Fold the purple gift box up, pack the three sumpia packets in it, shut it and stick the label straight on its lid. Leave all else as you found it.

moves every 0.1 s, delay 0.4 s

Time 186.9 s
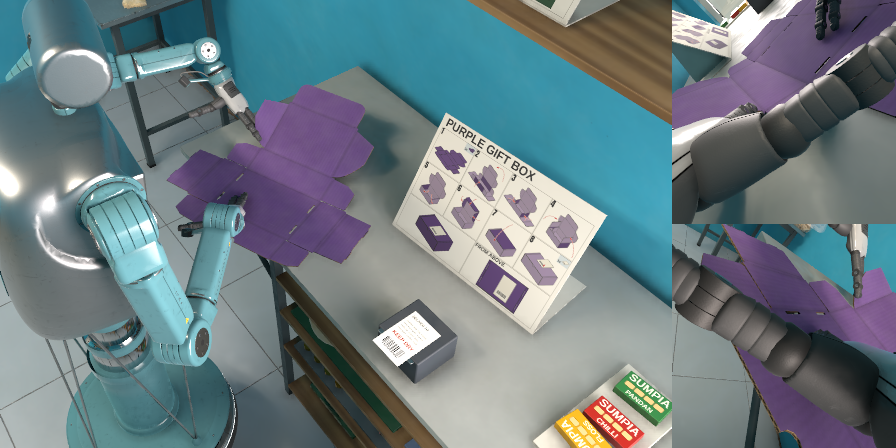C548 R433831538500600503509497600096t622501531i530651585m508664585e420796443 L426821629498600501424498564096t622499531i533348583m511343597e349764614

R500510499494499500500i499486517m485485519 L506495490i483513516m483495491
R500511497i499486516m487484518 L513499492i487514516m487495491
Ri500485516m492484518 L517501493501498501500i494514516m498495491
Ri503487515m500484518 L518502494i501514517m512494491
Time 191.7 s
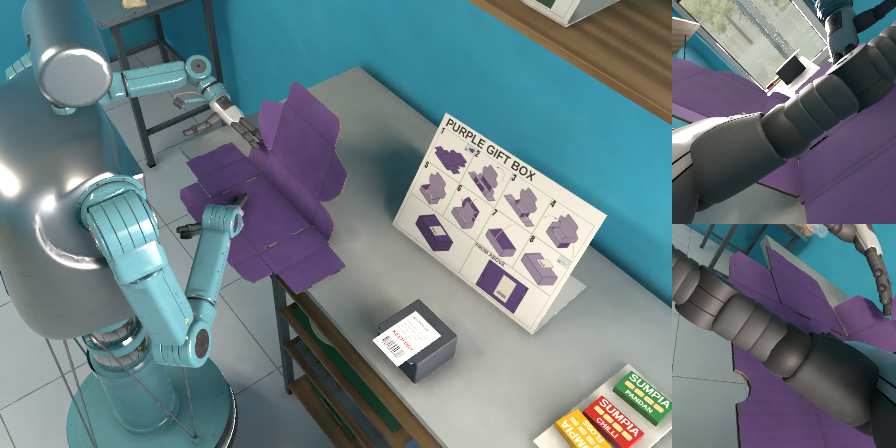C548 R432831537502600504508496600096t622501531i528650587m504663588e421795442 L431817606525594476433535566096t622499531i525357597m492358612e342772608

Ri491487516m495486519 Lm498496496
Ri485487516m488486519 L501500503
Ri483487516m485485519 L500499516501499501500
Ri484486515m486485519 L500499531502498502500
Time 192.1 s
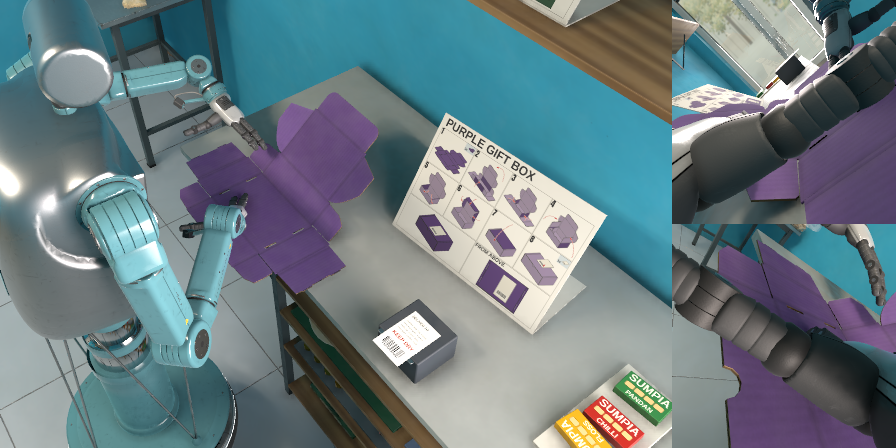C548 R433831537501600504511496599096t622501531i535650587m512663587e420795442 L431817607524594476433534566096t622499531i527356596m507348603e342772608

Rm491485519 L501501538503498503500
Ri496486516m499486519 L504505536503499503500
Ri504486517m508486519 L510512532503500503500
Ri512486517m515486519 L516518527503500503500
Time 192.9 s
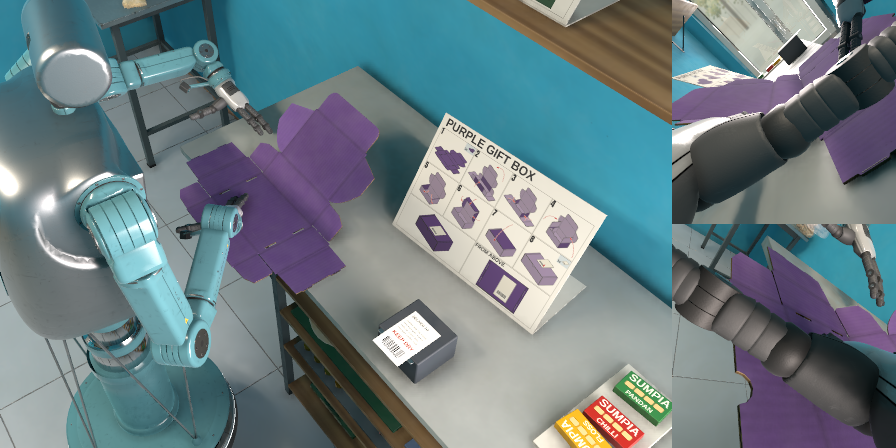C548 R432831537502600504507496600096t622501531i525650587m502663588e421795442 L433821627520596481430527566096t622499531i527356596m505347602e357766611

Ri495487517m498486520 L519496477502502502500
Ri488487516m491486519 L512487475502502502500
Ri483487516m485486519 L503479478504503504500e479504507
Ri483486516m484486519 L495474482506504506500
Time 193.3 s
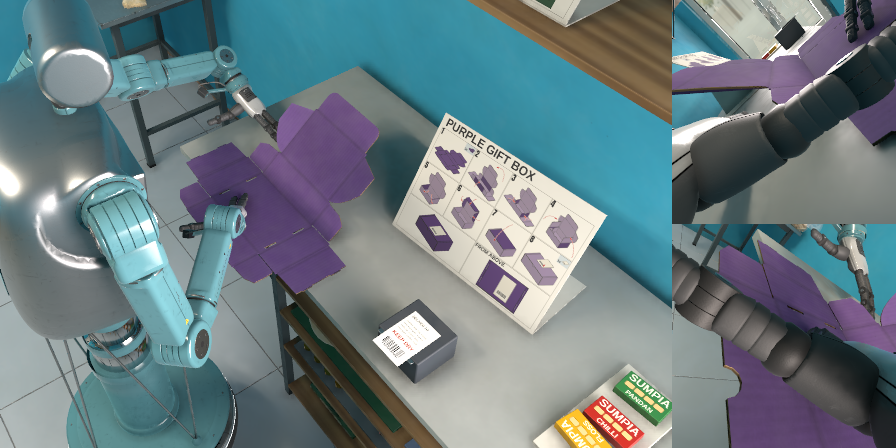C548 R434831537501600504511496599096t622501531i536650587m513663587e420795442 L444826625517597483430524567096t622499531i527356596m505347602e372764608

Ri486486515m488485518 L487473484507505507500
Ri493486516m495486519 L482475483508505507500
Ri501486517m503486519 L479482480507504506500
Ri509486517m511486519 L477489477505503505500
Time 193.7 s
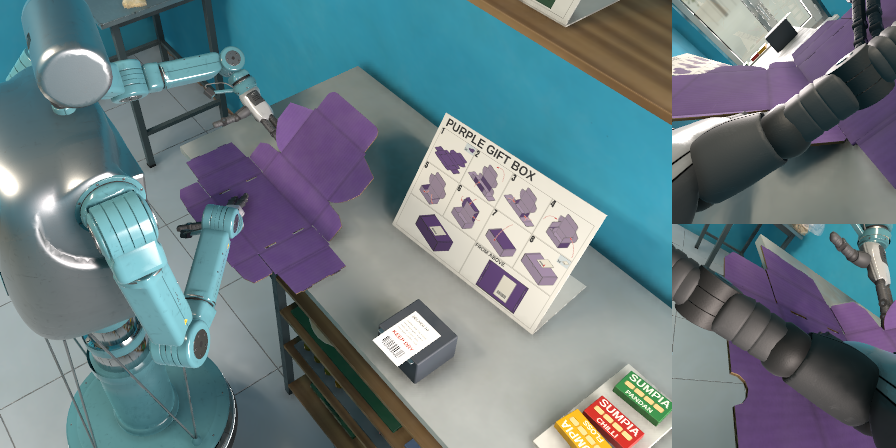C548 R431831538501600504508495600096t622501531i522650588m499662589e420796442 L445818616511599489432515572096t622499531i527357597m505347602e364765610

Ri514485517m517486519 L475498475502502503500
Ri513485517m517485519 L475506475i503499498
Ri512484517m516485519 L477514478500501501500i505498498
Ri506485517m509485519 L479519482i506498498
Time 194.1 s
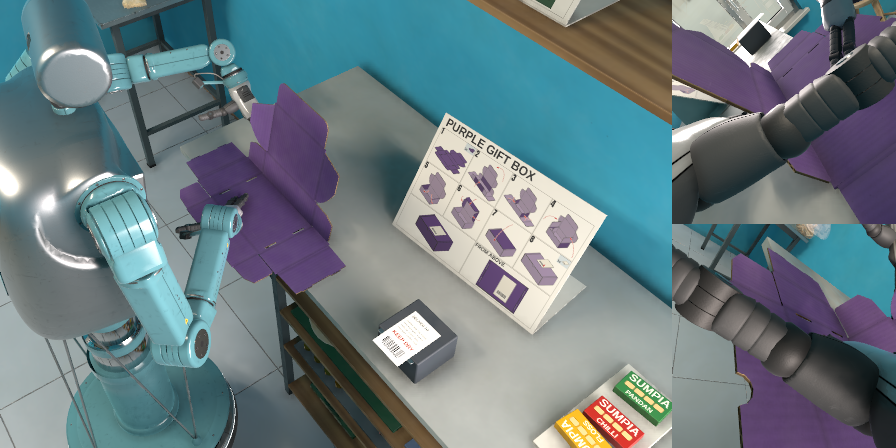C548 R431831538502600504506496600096t622501531i522650587m498663588e420796442 L437810609502600499435502576096t622499531i526357597m505347602e356764613

Ri499486517m502486519 L482522486i507500499
Ri491487516m494486519 L485522489i506502501
Ri485487516m487486519 L490516493i507502502
Ri483487516m484485519 L496508496i510509510
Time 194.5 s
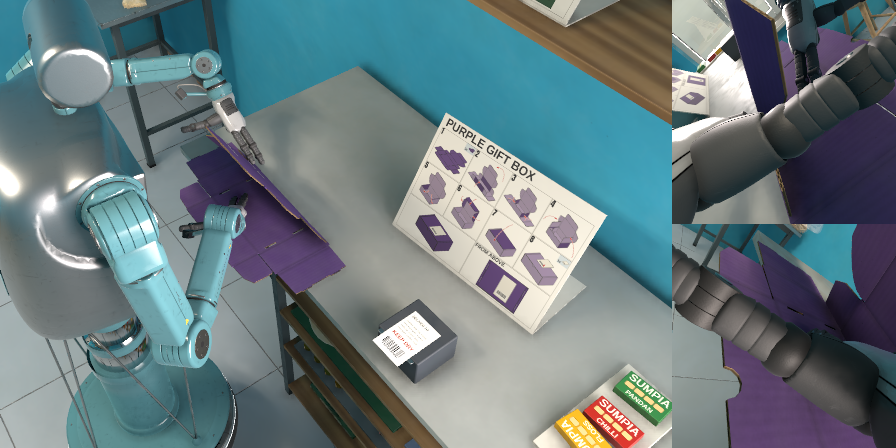C548 R434831537501600504511496599096t622501531i536649588m513663588e420796442 L426814598500600500435500576096t622499531i527354595m505347602e342766613

Ri484486515m485485519 L506495503i513515516
Ri489486516m490485519 L516483511i513516517
Ri497486517m498486519 L522479519i513516515
Ri505486517m507486519 L526481525i506512510
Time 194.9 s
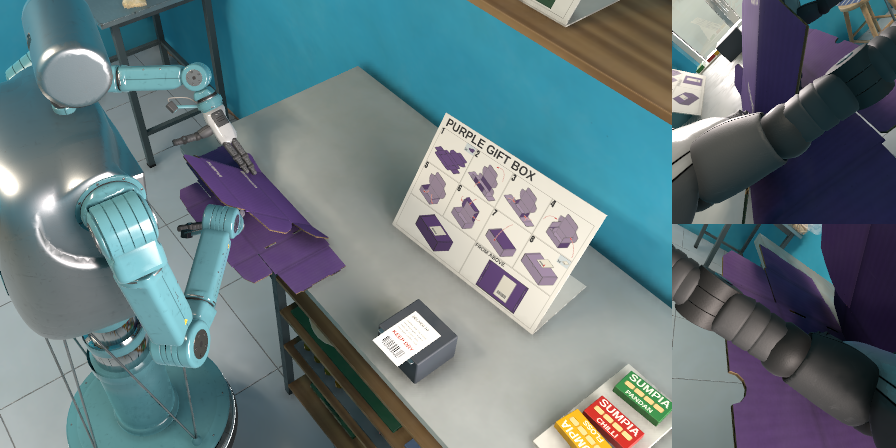C548 R432831538501600504508496600096t622501531i524650588m501663588e420796441 L422818596502600498433503575096t622499531i522351589m504346602e338767612

Ri512485517m514486519 L530490527500501499500i497501502
Ri513485517m517485519 L531500528498499497500i487489491
Ri513484517m517485519 L528511527495498495500i487484484
Ri510484517 L523519525494496494500i492490489
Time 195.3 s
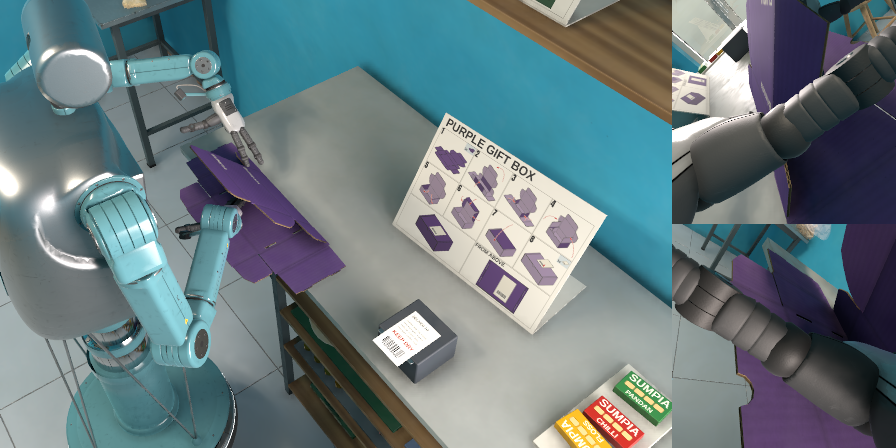C548 R431831538502600504506496600096t622501531i520650587m496662588e420796442 L429811601500600499435501576096t622499531i536366606m505346602e344766613

Ri504485517m507485519 L512525524495495495500i500498497
Ri496486516m499486519 L500525525497494496500i503500500
Ri488487516m491486519 L487519526501494500500i503500500
Ri483487516m485486519 L478511527505495505500
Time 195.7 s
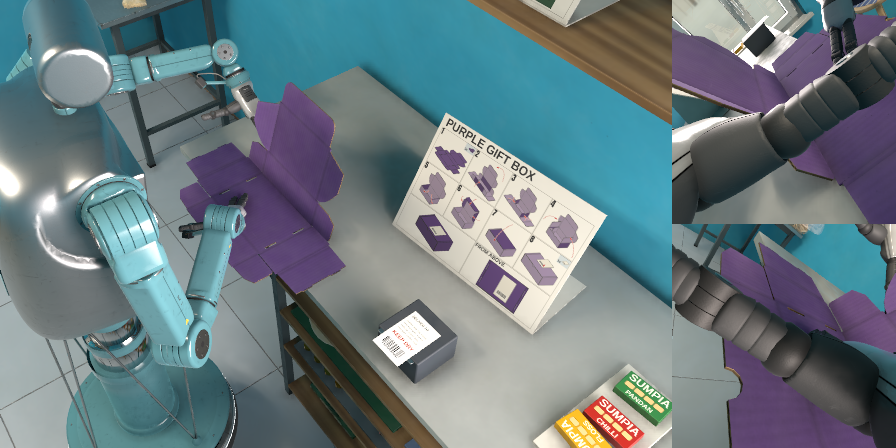C548 R434831537501600504510495599096t622501531i535649588m512662589e420796442 L442814614506600492434510574096t622499531i523355595m505346602e361765611

Ri484486515m483485518 L472502527508495508500
Ri485485515m486485518 L471498525509496510500
Ri492485516m493485519 L482498516507498507500
Ri500485516m502486519 L495500506503499503500
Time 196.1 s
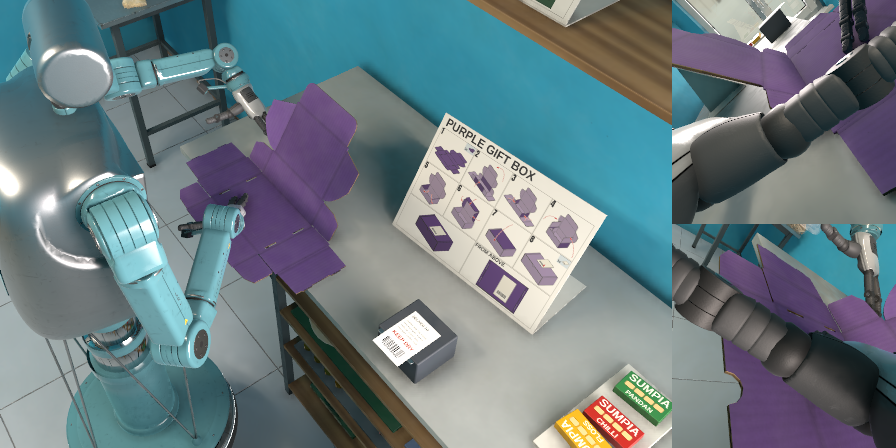C548 R432830538501600505510495599096t622501531i529649589m506662590e420796442 L439821623508599492429512569096t622499531i526356597m505346602e362766610

Ri509485517m511486519
Ri513485517m517485519 L501501500
Ri513484516m517485518 L501500498500500501500e499497502
Ri512484516m516484518 L505497488504500505500
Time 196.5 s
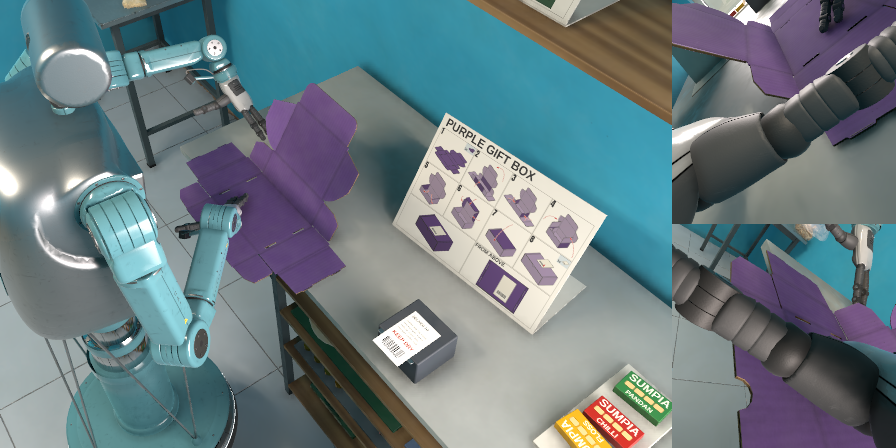C548 R431830538502600505506495600096t622501531i519649590m495661591e420796442 L429821632498600503425497566096t622499531i526356596m505346602e354763614

Ri507484516m510484518 L508494479508499509500
Ri500485516m503485519 L506493475509499510500
Ri492486516m495485519 L501493477508499509500
Ri486487516m488485519 L492492481505499506500
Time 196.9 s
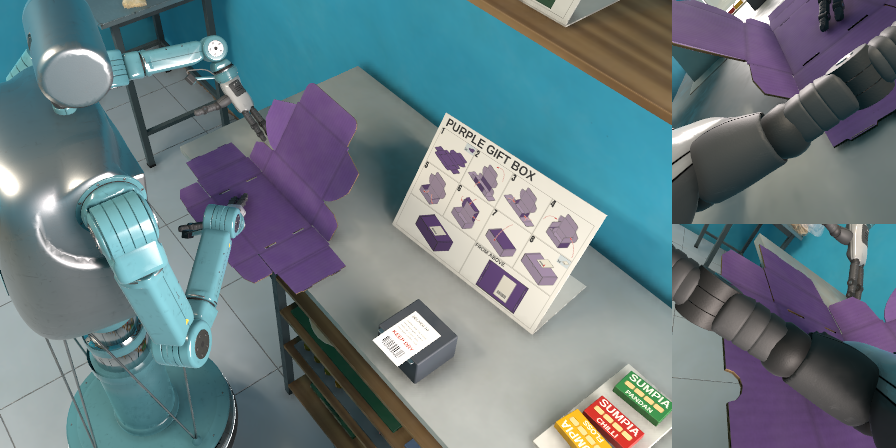C548 R433830538502600505509495599096t622501531i532648590m509662591e421795442 L429821631496600503425495566096t622499531i526356596m505346602e354762614

Ri483486515m484485519 L484490484502500503500
Ri484486515m485484518 L481489484500500502500i502496493
Rm489485519 L483488483500500501500i503495492
Ri496486516m497485519 L487489479i504495492
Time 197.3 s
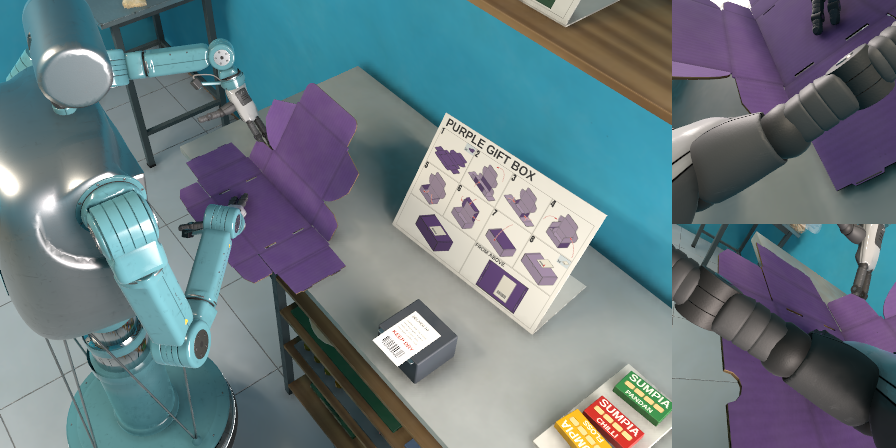C548 R433831538500600505510495599096t622501531i531649589m508662589e420796442 L430817621482597516426476563096t622499531i526356596m505346602e355761615

Ri504486517m506486519 L491491475i503495492
Ri511485517m514486519 L498495472i503495492
Ri513485517m517486519 L503499471i503495492
Ri513484516m517485518 L509503472i502495492
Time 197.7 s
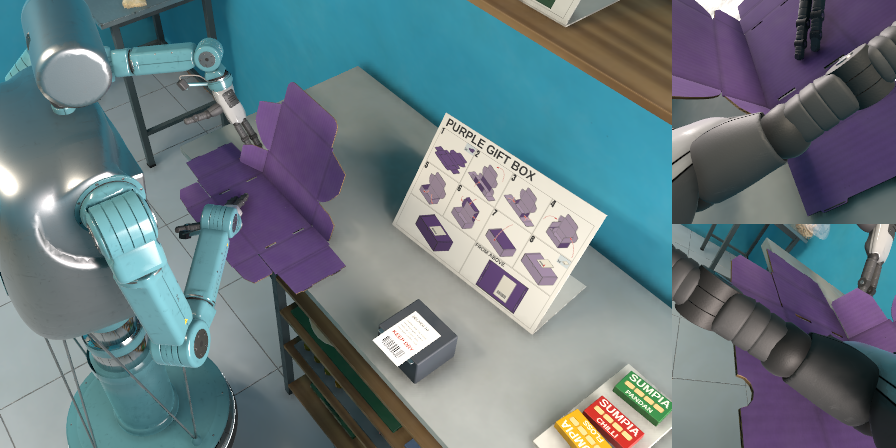C548 R431831538502600504506495600096t622501531i519650588m496662589e420795442 L421812612480597517426474562096t622499531i527354594m505346602e345760617

Ri510484516m514485518 L514506475i500497494
Ri504485516m508485518 L520509479i498503504m501498497
Ri497486516m500485519 L523511485i497508511m501496495
Ri489486516m493486519 L518509491i498507511m500495494
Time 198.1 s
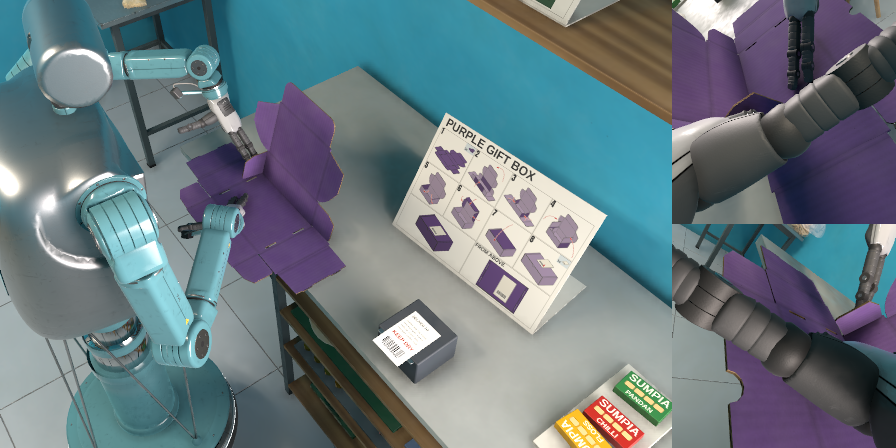C548 R433830538502600505509495599096t622501531i532649590m509662591e421795442 L422811601480596517426474562096t622499531i530349586m504348604e345762615

Ri484486516m487485519 L509505497m499496495
Ri484486515m485485518 L494498504m498498498
Ri485485515m487485518 L481494511m497502503
Ri490485516m493485519 L474492520m497506508
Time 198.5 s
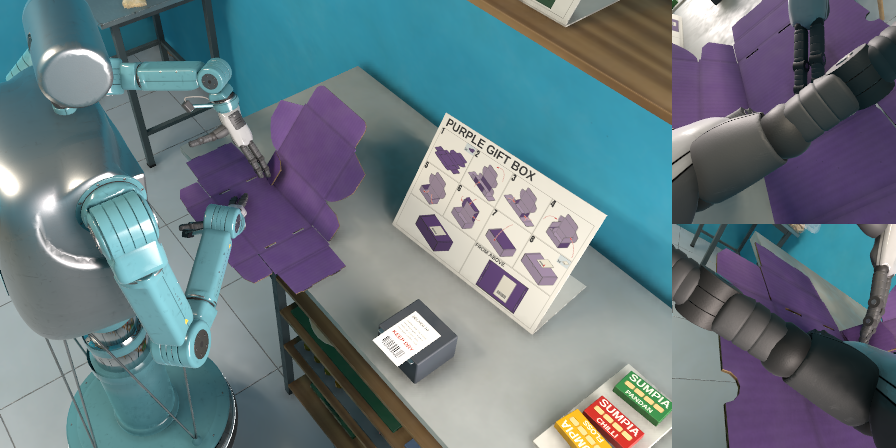C548 R433830538501600505511495599096t622501531i533648589m510662590e420796442 L430814594480597517426474562096t622499531i527353592m505346601e352765612

Ri498486516m500485519 L473493526i500500499m498510511
Ri506486517m509486519 L474497527499499499500m500506506
R504519491i513485517m516486519 L474502525498499498500i500501500m502499499
R502515496490502503500i513484517m517485519 L472506518496498496500m502495495
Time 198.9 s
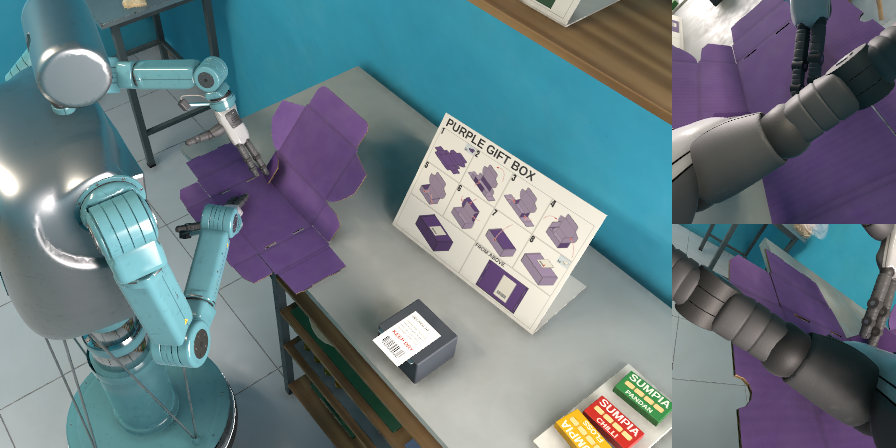C548 R431831538501600505507495600096t622501531i520649588m496662589e420796442 L425812596481597517426474562096t622499531i527356597m503344599e350765613

R500508502494501502500i513484516m516485518 L469507509495497495500
R498498507498499501500i507484516m512484518 L464508499494497493500i500499500
R498488510501498501500i499484515m504487514 L461509492493497492500e454466501
R502481506499497501500i488490510m493495506 L460511484493496491500m500500499
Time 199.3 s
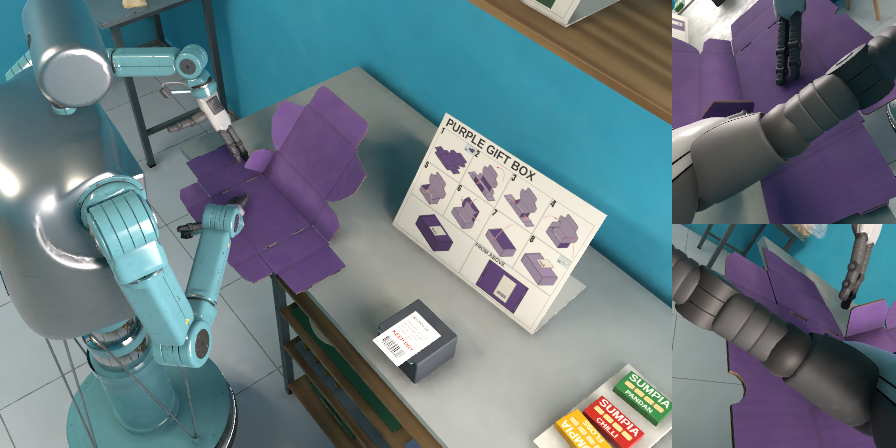C548 R433830538502600505508495600096t622501531i529648590m505661592e421795442 L413812607483597515425478562096t622499531i527357597m503349605e337759617

R508476500495496500500i486503498m483507492 L461513477492496490500
R519478492492492500500i492511490m489508492 L464515470491497489500
R527484487490488500500i499511489m496507492 L468515468492496489500
R525489488492489500500i502507493m502506493 L475513474494496491500
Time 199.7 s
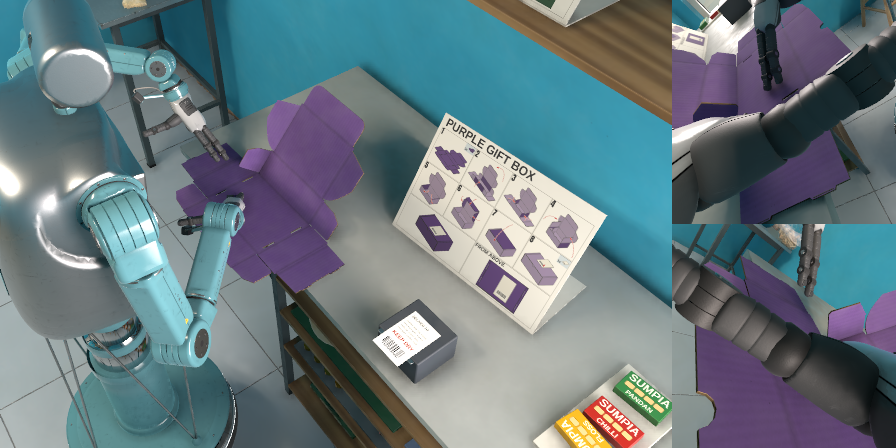C548 R433826542501599512508488599096t622501531i535631608m515645611e420796442 L398815605494600505420492560096t622499531i527356596m504347603e318749617

R517493492494492500500i502504496m502506493 L483510481496498494500i500500499
R513495495495494500500m501504495 L487508484497499495500
R512496496496494499500 L487507485496499495500i500500499
R512497496496494499500i501500500m500499501 L488508485497499495500
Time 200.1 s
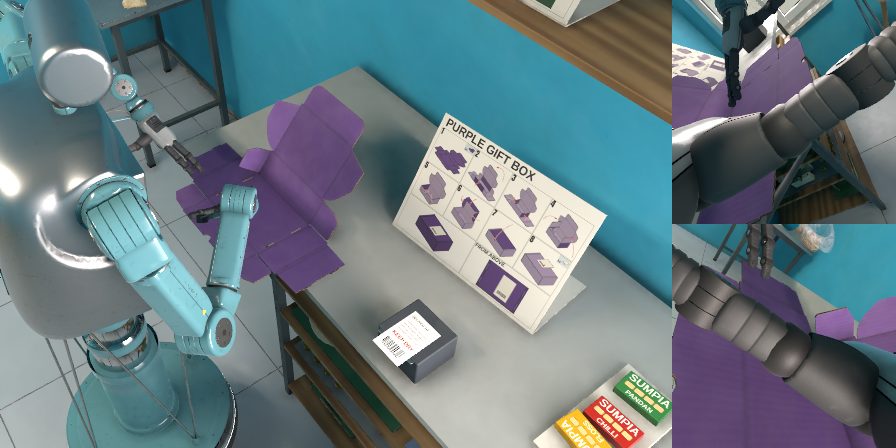C548 R441818538501600502496498600096t622501531i525641599m503650606e431793446 L384821591509599494417511555096t622499531i527356597m504347602e307732617

R511498497496494499500m500498501 L489509484497498495500i500500501
R510498498496494499500 L489508484497498495500
R509499498495494499500 L487509484497498495500e473518479
R509499499495493499500 L487509483497499495500e473521475
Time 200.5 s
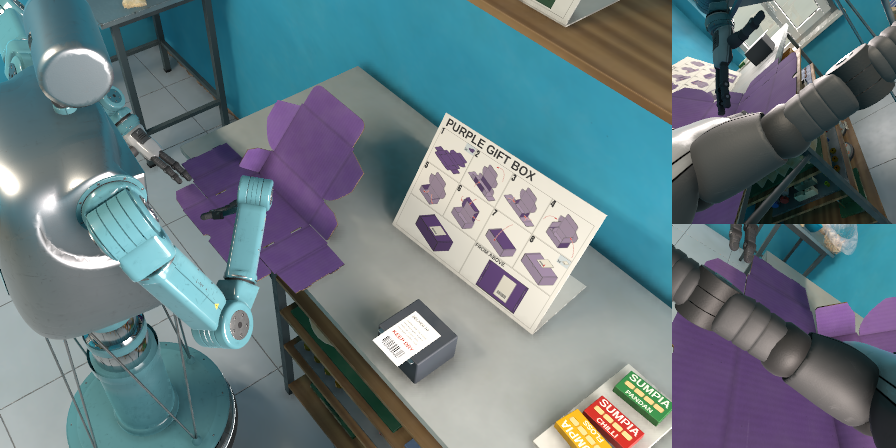C548 R448815535502600494485506599096t622501531i526644597m504655601e441789448 L378825584518598489417521552096t622499531i527356596m504347602e305730616

R512499500495491499500 L491515477496499494500i500500499e473530468
R515498500493488498500 L495522469495498492500e474543456
R516500499492487498500 L502527463494498491500i500500499e479551448
R515503499493488498500 L508529463494499491500e491550452
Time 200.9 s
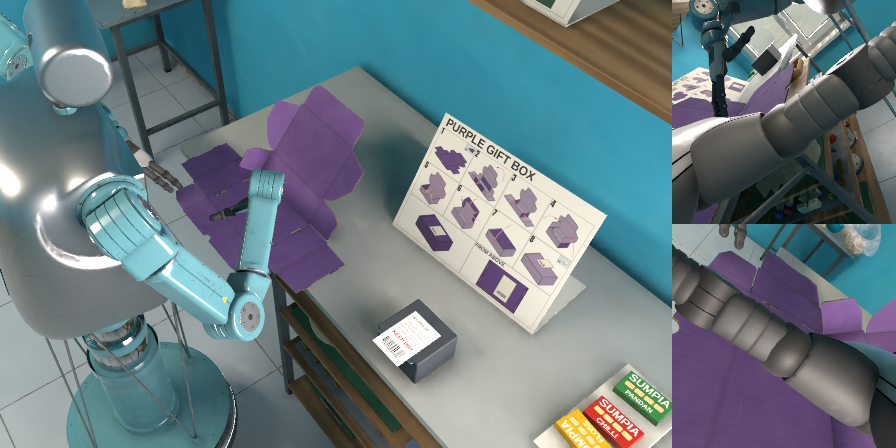C548 R451814534504599489477512597096t622501531i527644597m504653602e445787451 L374828577525596486418528549096t622499531i527356597m504347602e298735611

R512508499494491498500 L518527469495500493500
R509514497495495498500 L528524476496500494500
R507517493493498497500 L537518484
R507517488491499495500 L543510490499500498500
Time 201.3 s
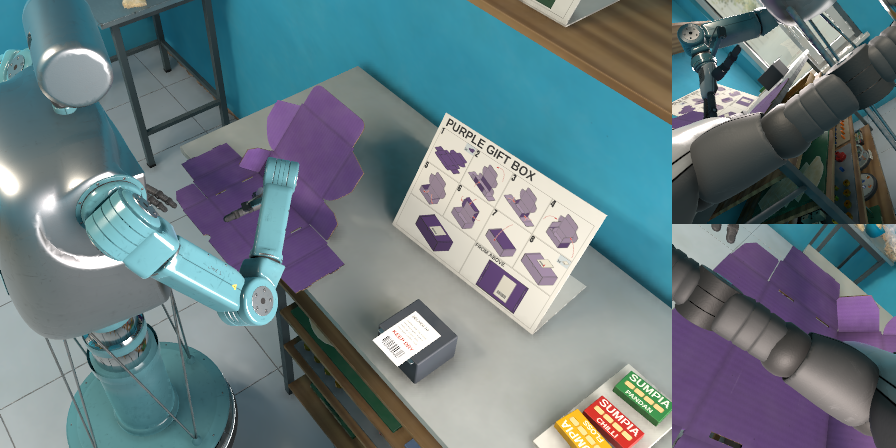C548 R458814534510597479459523588096t622501531i527644597m504653602e453781457 L374839562538590479421543544096t622499531i527357596m504347602e288757588

R506514489492500496500m500498504 L532503496
L514501500
Ri499497504m499493511
Ri498494507m497485519 L500500501
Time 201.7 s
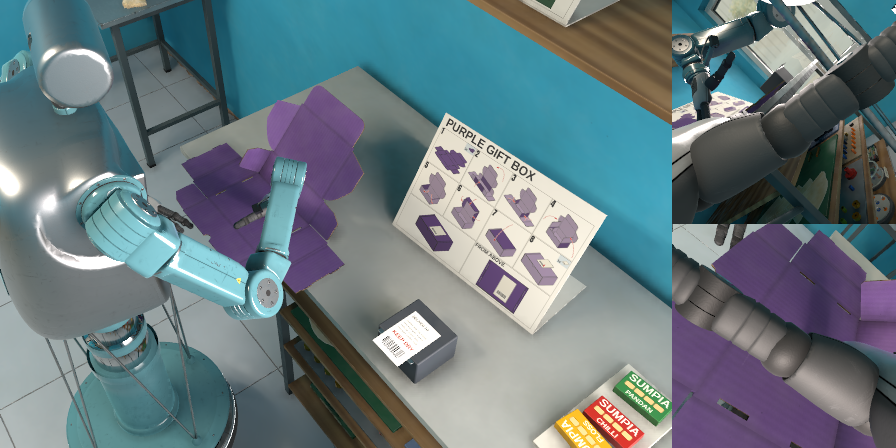C548 R462819532515595473456531584096t622501531i527644597m505657597e454780458 L387846554543587476424549543096t622499531i527357596m504347602e294770582

Ri498492509m496485519
hold
R501510496492501497500i499493506m496485518 L501500500e496504489
R502510495i500495504m497484518 Le494507479
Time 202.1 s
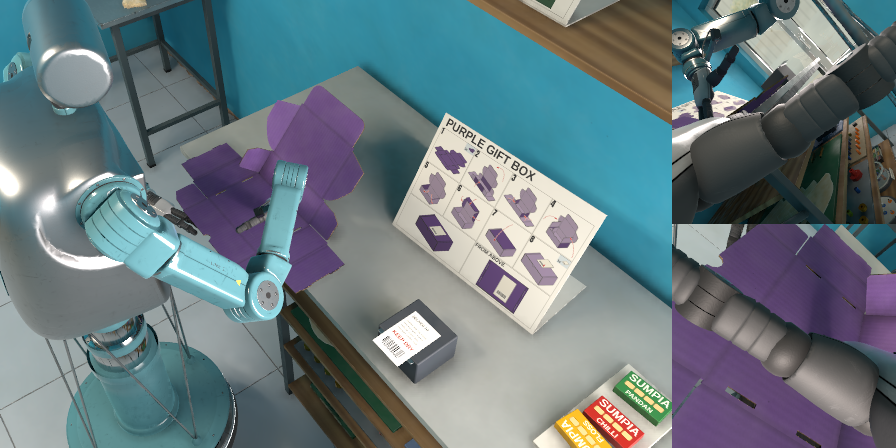C548 R463820530515595473456531584096t622501531i527646594m505662591e455780457 L393847554544587476425550543096t622499531i527357596m504347602e300774584

Ri501497503m497484518 Le494508474
Ri502500501 Le495508472
Ri503502499m498484518 L500500501e496508471
Ri503504496 L497490500501499503500e491498486
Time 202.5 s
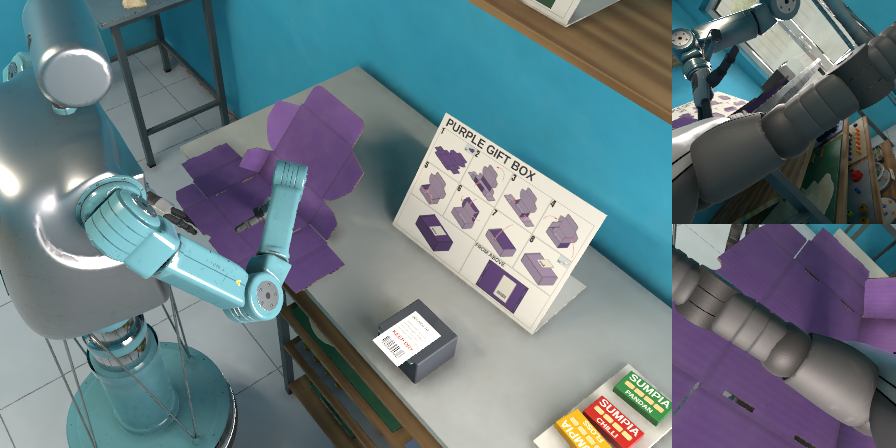C548 R462819531515595474455530584096t622501531i526641599m504659595e455781457 L393847554544586476425550543096t622499531i527357596m504347602e299775582

Ri503504495m498484518 L494478499502498505500e485484509
Ri501503495m499484518 L495470501504499507500e487474534
Ri499502497 L498465503505502509500m501498499e495472544
Ri498502498 L503463506505503509500m501497497e500479534
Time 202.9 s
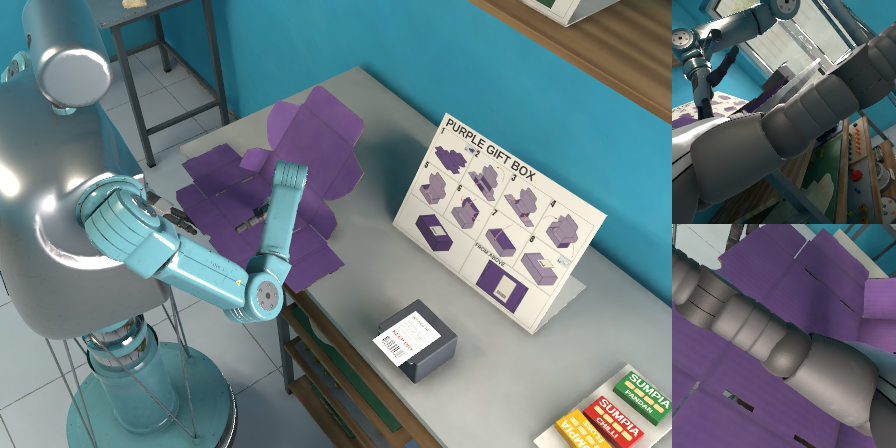C548 R463819531515595474455530584096t622501531i528644597m504659594e455781457 L392845554543587476424549542096t622499531i527357596m504347602e296778569

Ri497505492 L508465510506503510500m500495494e503492516
Ri497505492m500484518 L512468514506503511500m498494492
Ri499499500 L515470517507503511500m496493490
Ri500495506 L517474518507503511500m494494490
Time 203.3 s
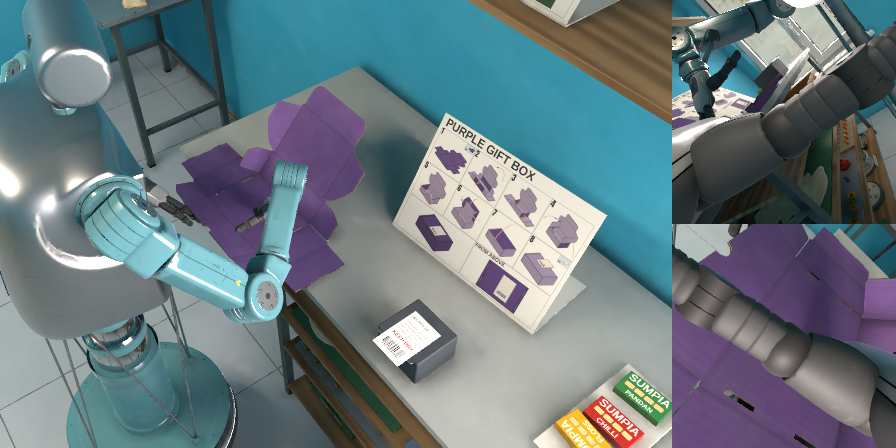C548 R463819531516595475455530584096t622501531i528645595m504659594e455781457 L390834555532593482420537546096t622499531i527357596m506348604e292769581

Ri501495507m500484518 L520477519507503511500m492495492
Ri501497505 L523482520507502511500m491497496
L525488521506502510500m491500501
Rm501484518 L525496520505502508500m492504506
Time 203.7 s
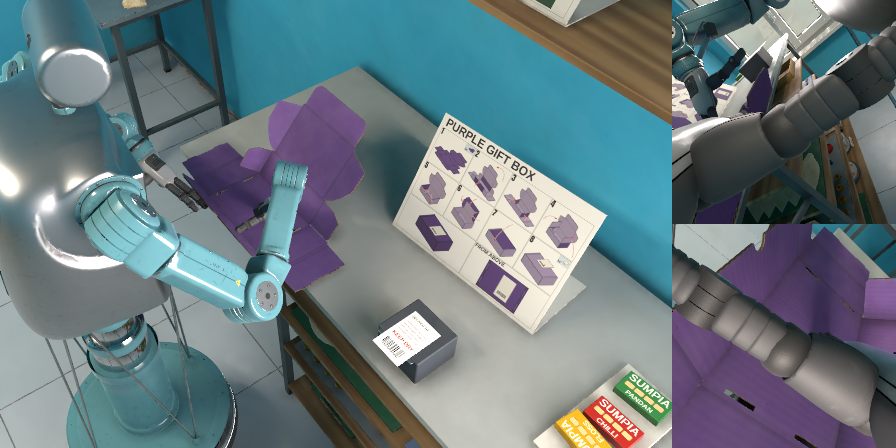C548 R463819531516595474456530584096t622501531i526646592m504660594e454780457 L394820561514599492418516554096t622499531i527357596m506345599e299770589

Ri500498501 L524503519503502505500m493506507
Ri500498502 L521511517502501503500m495507508
Ri501497502 L518515516501501503500m496505504
Ri501498502m500484518 L513512512m496500499
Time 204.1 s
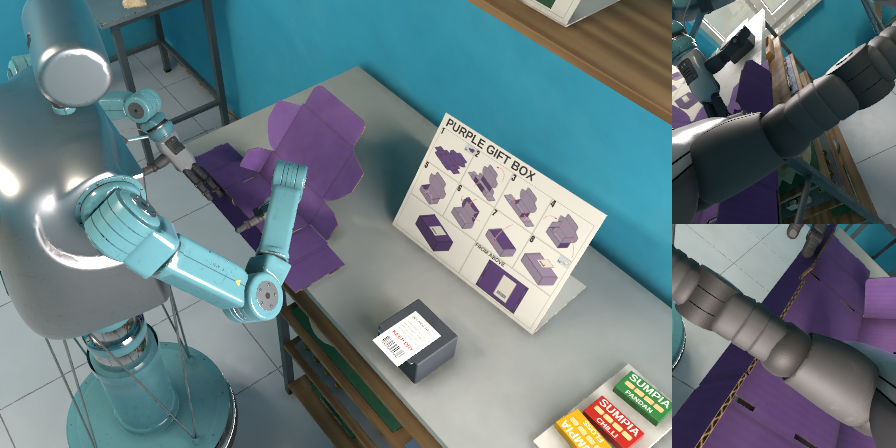C548 R463819531516595474456530584096t622501531i527644596m504660594e454780457 L402815569501600500419500559096t622499531i527357596m503344599e312774596

L506509506501499502500m493498496
Ri501501500m503484518 L495500498500500501500m488503501e496501497
Ri500500501m505484518 L484491491499503500500m483506505
Rm506484518 L476489489499504501500m484509508
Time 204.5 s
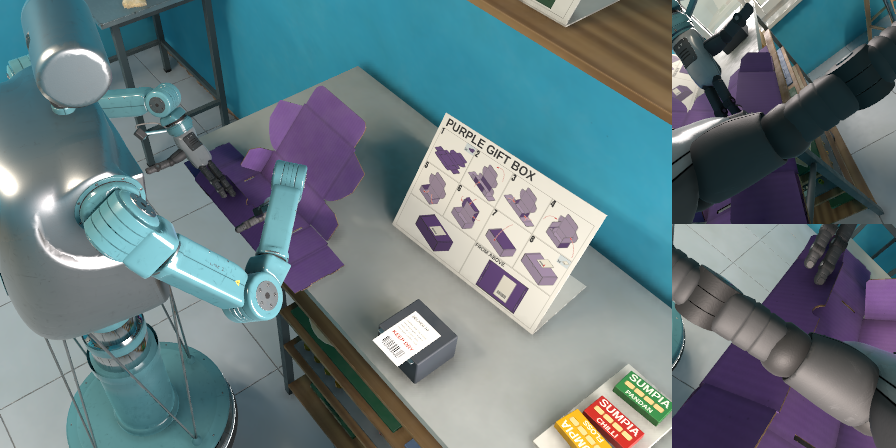C548 R463819531516595474456530585096t622501531i527642598m503659595e454780457 L409818575498600502422497563096t622499531i527357596m509345599e323777599

Ri499501500m506484518 L471493491500503502500m491507508
Ri499501499 L469499497501502503500m503506508
Ri498501498 L469504504502500504500m515506508
Ri499505493 L469506511503498504500m516500501
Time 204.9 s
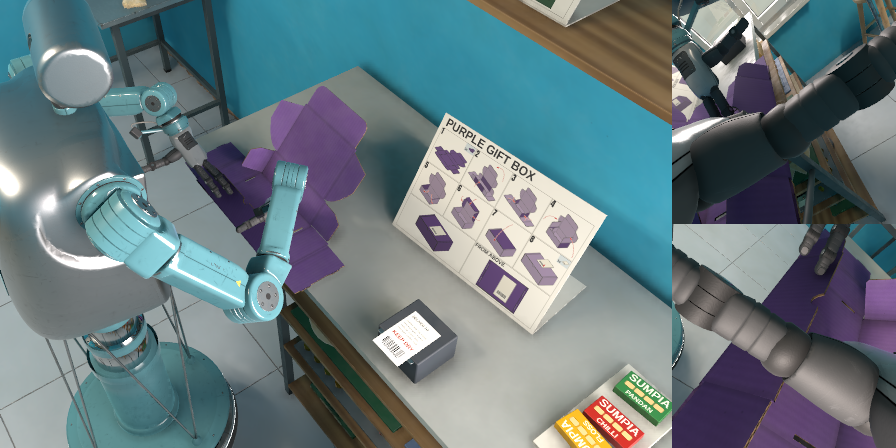C548 R463819531516595474456530585096t622501531i527643598m504659594e455780457 L405815573501600501425500566096t622499531i527357596m497347600e320776599

Ri499506492m504484518 L471507517503497504500m510494495e475474504
L473507521503496504500m500493492e478473504
Ri501502496m503484518 L474507522503496504500m497495494e480472504
Ri501498503m502484518 L483505515502497503500m497498497
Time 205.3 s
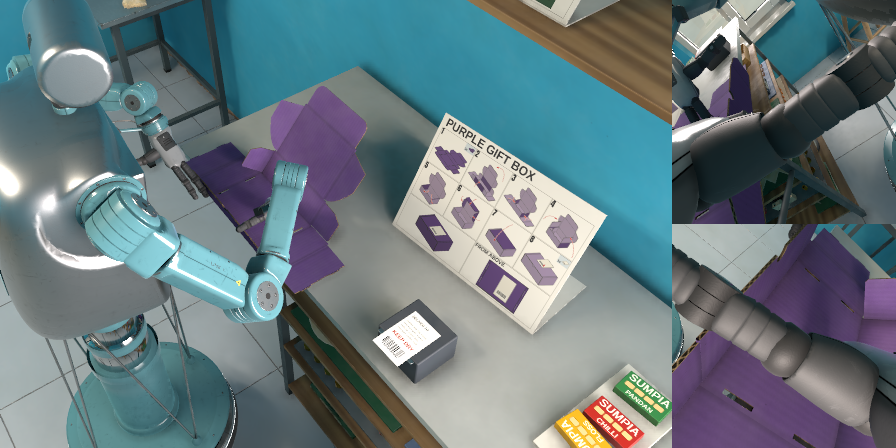C548 R463819531515595474457530585096t622501531i527643598m505659595e455780457 L392815572497600504426495567096t622499531i527357596m502355610e309767601

Ri501495506 L493502506
Rm501484518
L501500501
hold
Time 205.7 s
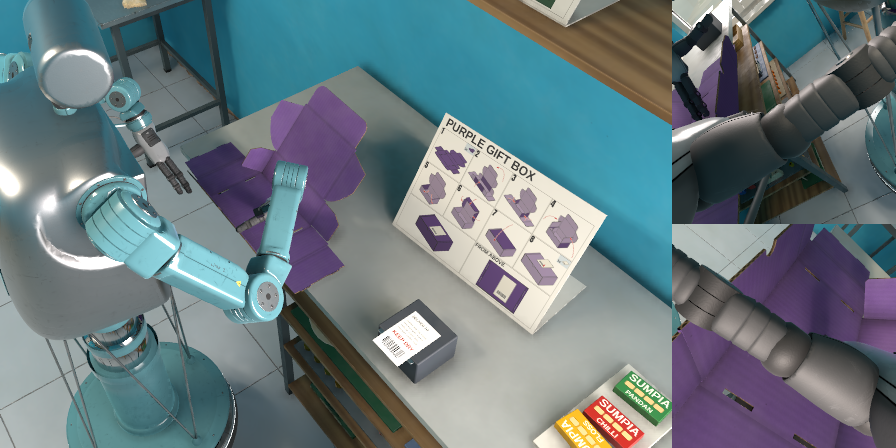C548 R463819531516595474457530585096t622501531i526648591m505659594e455781457 L380818581491599508423489563096t622499531i527357596m506347603e298755602

Ri500499501 L507500510500501500500
Ri500499502 L515500521500502500500
Ri500500501m503484518 L521497523500502501500
Ri500499501m504484518 L524493520
L529492512m498499500
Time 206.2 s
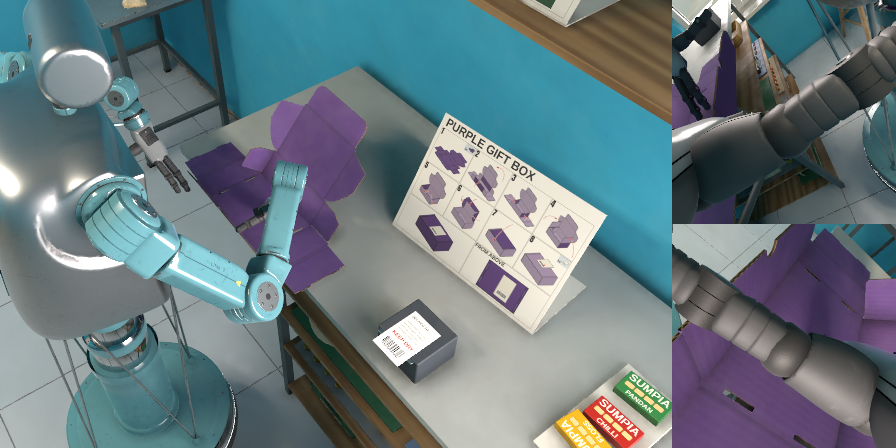C548 R463819531516595474457530585096t622501531i527644596m504659595e455781457 L379818581491599508423488562096t622499531i527357596m505347602e297754602

Ri500501498m505484518 L532493505m496499499
Ri500500499 L533496496m494498497
L531500489m494498496
L526504482500500499500m496494491
